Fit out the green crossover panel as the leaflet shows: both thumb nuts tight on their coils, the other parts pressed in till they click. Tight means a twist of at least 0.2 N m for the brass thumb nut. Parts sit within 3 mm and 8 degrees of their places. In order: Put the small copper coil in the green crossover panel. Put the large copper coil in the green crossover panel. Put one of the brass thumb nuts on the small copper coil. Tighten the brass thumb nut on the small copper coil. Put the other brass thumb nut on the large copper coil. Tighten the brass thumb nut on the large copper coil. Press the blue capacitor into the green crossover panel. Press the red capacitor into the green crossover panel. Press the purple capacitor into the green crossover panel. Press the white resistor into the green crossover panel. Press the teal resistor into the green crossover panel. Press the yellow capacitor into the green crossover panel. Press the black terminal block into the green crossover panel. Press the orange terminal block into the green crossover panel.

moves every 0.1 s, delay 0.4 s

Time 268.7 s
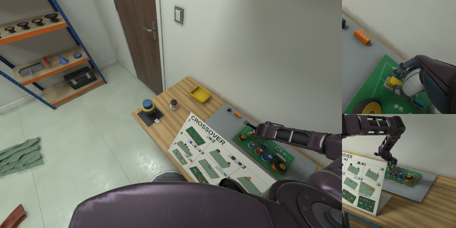C558 R623663315500600500583501556010t511525604i524546605m501549604r491536547l482535543e613567259

Rt500496500i502502499m498503499
Rt500495500i502504499m499504499
Rt501492500i500514500m500511500r500500501l500500501
Rt501495500i498514500m502510501r500498505l500498504
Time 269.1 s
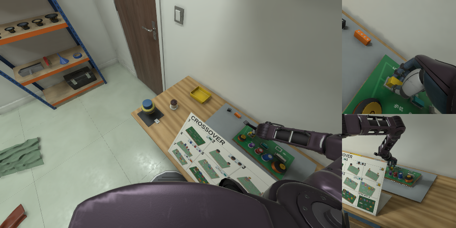C558 R623663315500600500583500556012t511524604i523547606m502550605r491536547l482535543e613567259

Rt501498500i496509500m503506500r500499504l500499503
Rt501501500i497502500m503501500
Ri497499500m503499500r500500502l501499503
R499498500
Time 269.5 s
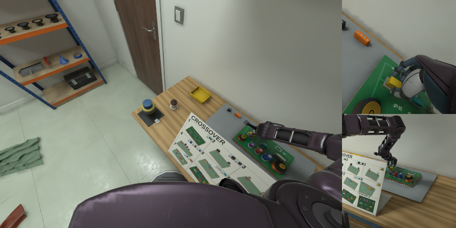C558 R623662315500600500583500556029t511517604i524559605m501559605r491535549l482534544e614567259

R498491503500499500500
R496483508500498500500r500500502l500500502
R492478519500495500500
R487479531500493500500e497494512
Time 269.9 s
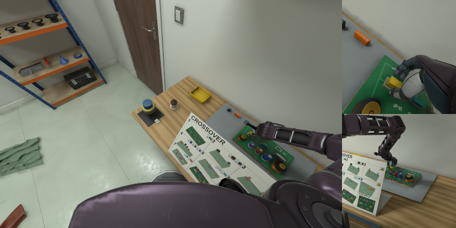C558 R623662315500600500583500556030t512518604i520561605m505560605r491534552l482533548e614567259

R483483542500490500500r500500501e493496522
R480487549500489500500e488499531
R479491551500488500500e485502534
R479494552500487500500r500499501e482504535
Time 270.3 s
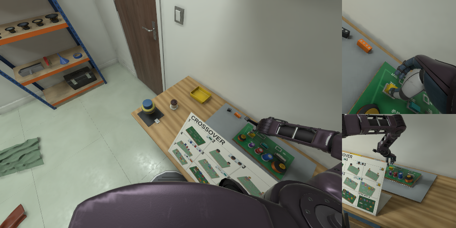C558 R621655322500600500579500561030t512518604i520561605m505560605r491534554l482533550e614564260

R480498551501487499500e478506538
R480502550501488499500e474508538
R481505546501489500500
R483508540500490500500
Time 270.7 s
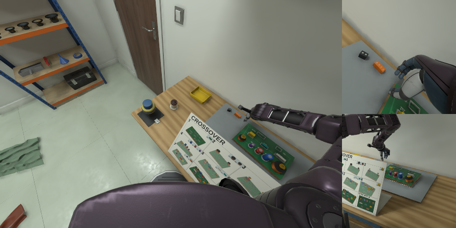C558 R614651341500600499569501573030t512518604i520561605m505560605r491534555l482533550e609564272

R488510527500493500500
R492511517501496500500
R497507507
hold
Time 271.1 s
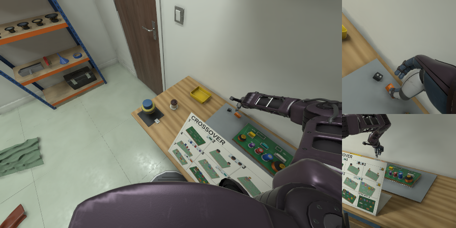C558 R607653358500600500557500582030t512518604i520561605m505560605r491534556l482533550e599568285

R499499499500500499500
hold
R499499499
R499504499500499500500
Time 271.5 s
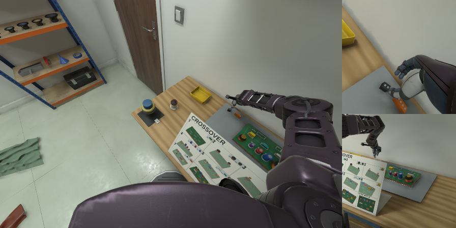C558 R605656363500600500554500584030t512518604i520561605m505560605r491534556l482533550e594571289

R499511498
R499519498500498500500
R499523499
R499522499
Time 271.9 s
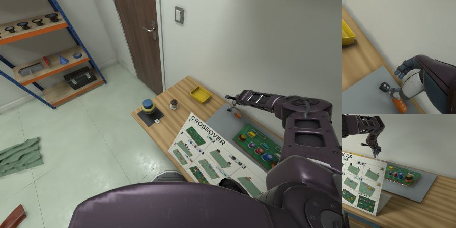C558 R605657363500600500554500584030t512518604i520561605m505560605r491534556l482533550e594572289

R499517499
R499510499
R499504499
hold
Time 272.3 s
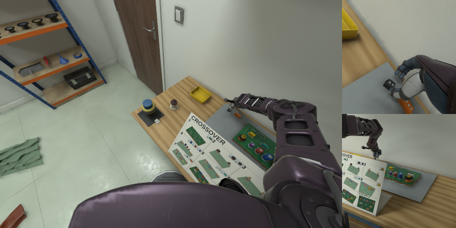C558 R605665363500600500552500585030t512518604i520561605m505560605r491534556l482533550e589578291

hold
hold
Rt500505500i500496500m500495500
hold
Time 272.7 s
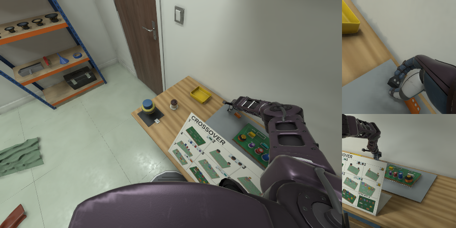C558 R605668363500600500552500585030t512518604i520561605m505560605r491534556l482533550e587581291

Ri500496500m500495500
Rt500504500i500496500m500495500
Rt500504500i500496500m500495500
Ri500496500m500495500
Rt500504500i500496500m500495500
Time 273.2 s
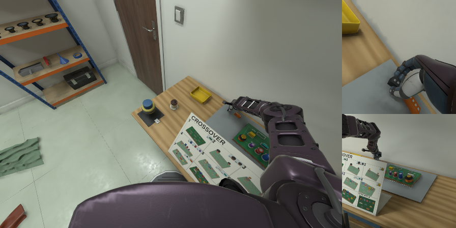C558 R605668363500600500552500585021t512522604i520557605m505556605r491534556l482533550e587581291

Rt500499500i500496500m500499500
Ri500495500
Rt500504499i500499500m500497499
Rt501511497i499499499m500495498r500500498l501500499
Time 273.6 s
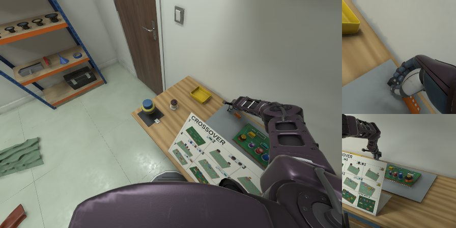C558 R605668363500600500552500585014t513525605i520553605m505551606r491534556l482533550e587581291

Rt502516495i499497498m500493497l501500498
R501494497t501514496r500500497
R503485493i499495498l501500498
R510476484500502500500t501511497r500500498l501500498
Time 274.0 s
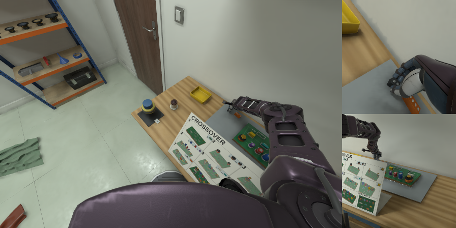C558 R605668363500600500552500585013t512525605i520551605m505550606r491533555l482533550e587581291

R518473471500504500500r500500498e536471476
R527476460500506500500r500500498l500500498e538473468
R532481453500506501500
R534486449500507501500t500512497r500500498l500500498
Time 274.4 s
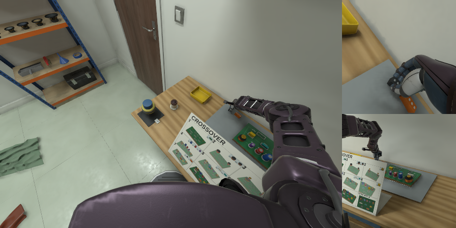C558 R607664360500600500553500585012t513526604i520551605m506550605r492533553l483533547e593576288

R535489447500507500500
R535493448500507500500
R536494448500507500500r500501498l500501499
R536497448499507500500
